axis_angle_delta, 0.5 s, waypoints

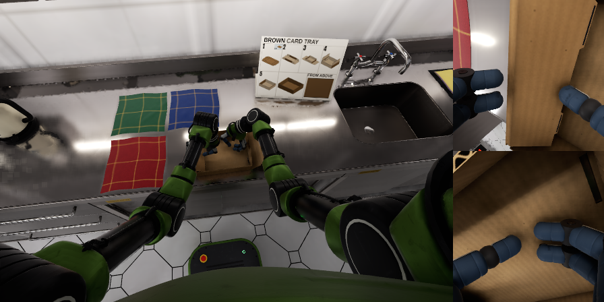R 588 -111 6, -10 16 -98, -47 -88 -10, 12, tips 0 -15 130, 12 13 131, -12 14 130. L 553 60 46, 0 55 -84, 0 -84 -55, 49, tips 0 36 130, 12 -30 130, -12 -30 130. Base. Camera 98 -11 873, 48 -7 -88, -15 -99 0

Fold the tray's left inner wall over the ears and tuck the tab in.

right position: -0.2 -0.1 -0.7; rotation: 0.56 0.82 -0.05 0.6; gripper: 1.9; thumb: 0.0 0.0 0.0; index: 0.0 1.4 0.8; middle: 0.0 0.0 0.0
left position: 0.0 1.3 -1.8; rotation: -1.00 0.01 0.00 12.7; gripper: 2.9; thumb: 0.0 -1.3 -0.3; index: 0.0 0.0 0.0; middle: 0.0 0.0 0.0
base: 0.0 0.0 0.0
